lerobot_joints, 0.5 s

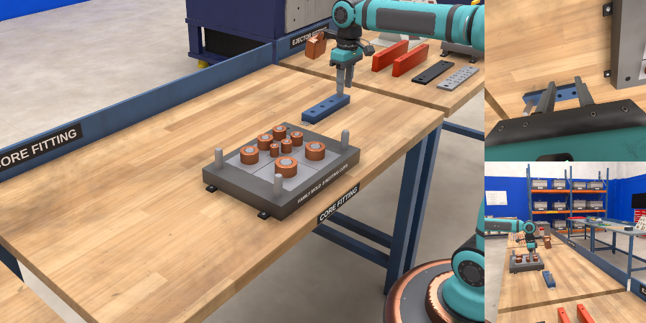R joints 8 -7 102 1 85 -7, 585 -67 1005, 0 1 -100, 2 100 1, 36. Camera -150 1231 1619, 57 -64 -51, -75 -66 -2
{"j1.pos": 7.6, "j2.pos": -6.6, "j3.pos": 101.8, "j4.pos": 0.6, "j5.pos": 84.9, "j6.pos": -6.7, "grip.pos": 33}

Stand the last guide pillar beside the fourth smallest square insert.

{"j1.pos": 17.3, "j2.pos": 3.1, "j3.pos": 93.0, "j4.pos": 0.1, "j5.pos": 83.8, "j6.pos": -16.4, "grip.pos": 33}
